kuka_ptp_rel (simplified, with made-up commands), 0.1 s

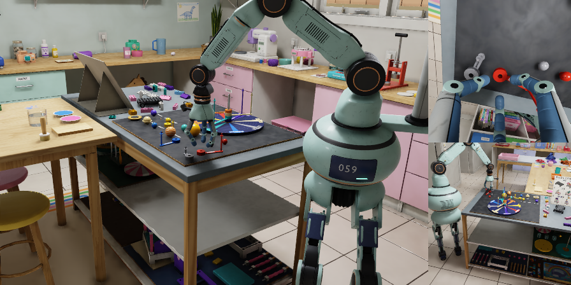R joints 87 47 97 14 37 136, -3 -533 821, 0 1 -100, -58 81 1, 42, tips 0 -28 146, 25 15 146, -26 15 146. Torso joints 260. Base. Camera 1385 -169 1331, -92 -21 -34, -23 97 2

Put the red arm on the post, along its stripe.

PTP_REL {A1 0.01, A2 0.63, A3 -0.38, A4 0.08, A5 -0.23, A6 -0.11}
GRIP(42.6)
